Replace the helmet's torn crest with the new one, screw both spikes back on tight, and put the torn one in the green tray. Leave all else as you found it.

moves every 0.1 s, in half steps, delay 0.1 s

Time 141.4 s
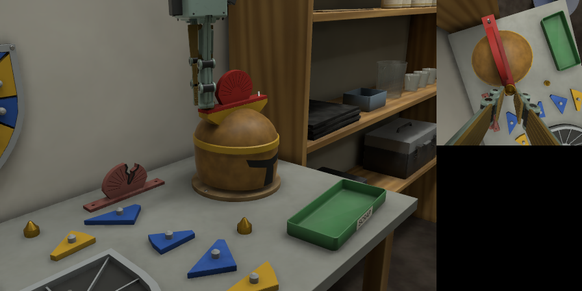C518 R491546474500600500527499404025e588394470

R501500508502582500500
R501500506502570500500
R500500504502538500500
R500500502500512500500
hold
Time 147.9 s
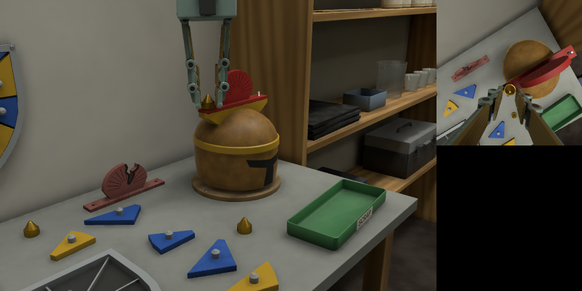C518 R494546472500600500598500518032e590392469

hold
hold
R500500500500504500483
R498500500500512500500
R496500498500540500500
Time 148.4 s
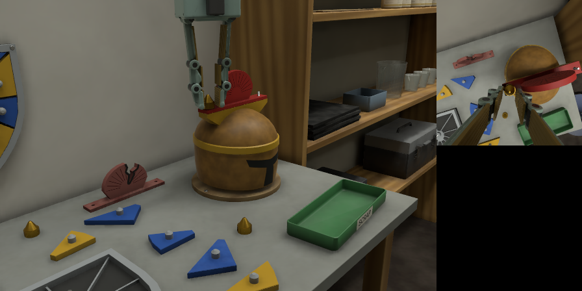C518 R495546472500600500594500534032e590391469

R494500499500568500500
R492500499500580500500
R492500501500582500500
R492500503498582500500
R492502503498582500500
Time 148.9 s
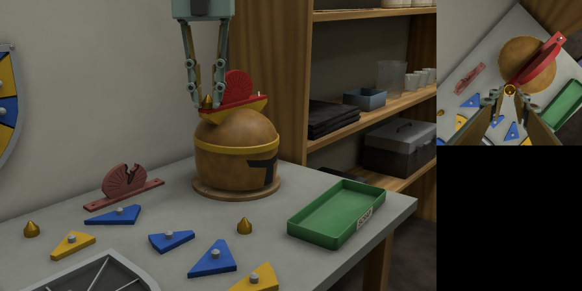C518 R493546472500600501595500470027e589393469

R492502505500582500500
R494502505500584500500
R495502507500582500500
R495500507500582500500
R497502506500582500500
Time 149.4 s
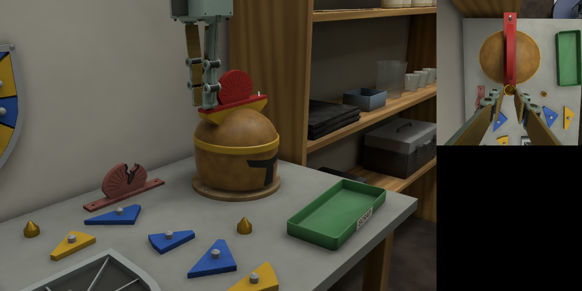C518 R492546473500600500555500416027e588394470

R497502508500582502500
R499502508500582502500
R501502508500582500500
R501502506500570500500
R500502504500538500500
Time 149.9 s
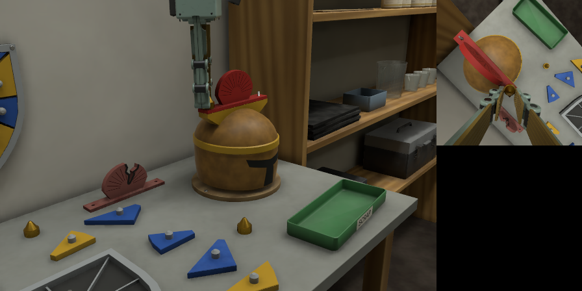C518 R491546475500600500476500403027e588394471

hold
hold
R498502500500496500510
R498502500500488500506
R498500496500460500500
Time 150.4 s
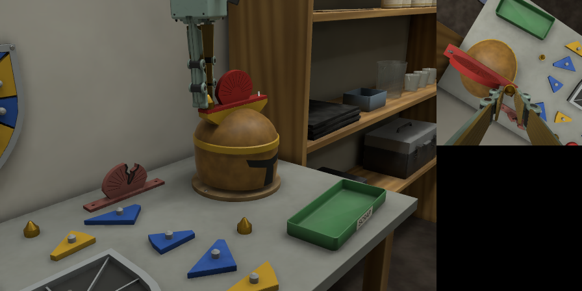C518 R491546475500600500467500406032e588395471

R501498494500432500500
R501498492500418502500
R501500492500418500500
R501500492500418500500
R501500492500418500500
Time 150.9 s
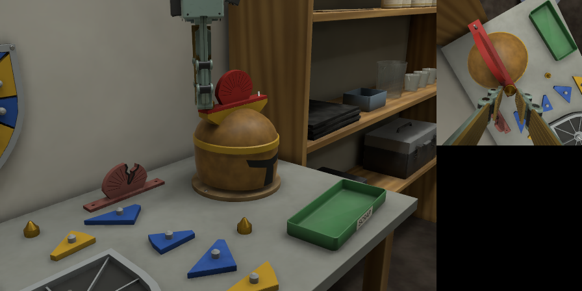C518 R491546474500600500530500405033e588394470

R505500493500418500500
R505500493500418500500
R506500495500418500500
R506500495500418500500
R508500497500418500500
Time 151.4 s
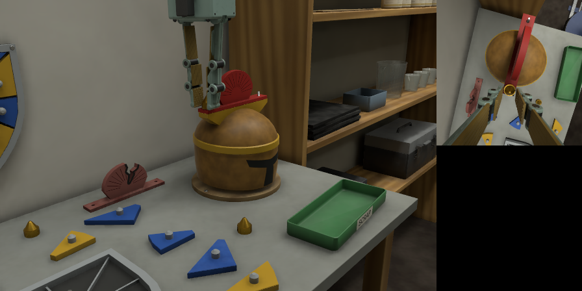C518 R492546472500600500587500451033e589393469

R508500497500418500500
R508500499500418500500
R508500501500418500500
R506502501500430500500
R504500502500462500500
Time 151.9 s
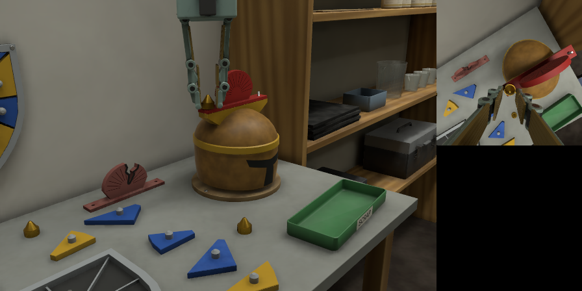C518 R494546472500600500597500524033e590392469

hold
hold
hold
R498500500500504500483
R498500500500512500500
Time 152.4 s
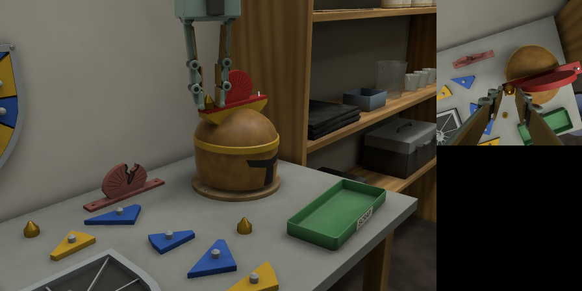C518 R495546472500600500594500533033e590392469

R496500498500540500500
R494500499500566500500
R492500499500580500500
R492500501500582500500
R492500501500582500500
